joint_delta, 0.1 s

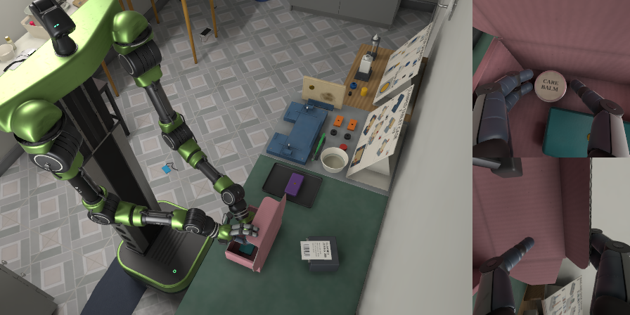R joints -18 -4 94 -4 -38 6, 636 -58 989, 97 25 4, -4 -1 100, 62, tips 0 -36 145, 12 44 146, -12 43 146. L joints -20 9 68 30 -30 79, 644 46 823, 69 18 -70, 14 -98 -12, 58, tips 0 39 146, 12 -36 146, -12 -37 147. Torso joints 721. Base. Camera 921 -590 2323, -31 51 -81, 90 43 -7

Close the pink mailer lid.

R503509490509460491491t500496500i500494500m500496500 L499503493495499503502t500502500i500500500 B500500500
